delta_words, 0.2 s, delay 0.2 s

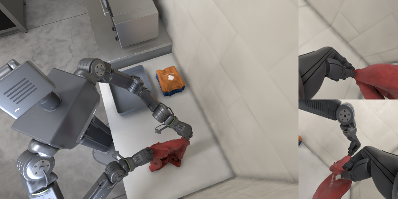R -43 879 89, 45 86 25, 75 -51 41, 1, tips 12 30 106, 19 44 106, 3 43 107, -11 39 103, -24 40 92. L 152 880 157, 36 91 -22, -77 42 47, 0, tips 13 -33 106, 19 -43 106, 2 -40 105, -10 -38 102, -23 -40 92. Base. Camera 1208, -5 92 40, 100 5 0

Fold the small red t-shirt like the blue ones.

R left 1 close 1t504529487i497484493m501490495r500499500l500500500 L right 0 tipaway 0t503472487i497515494m502507496r500499500l500499500 B500500500
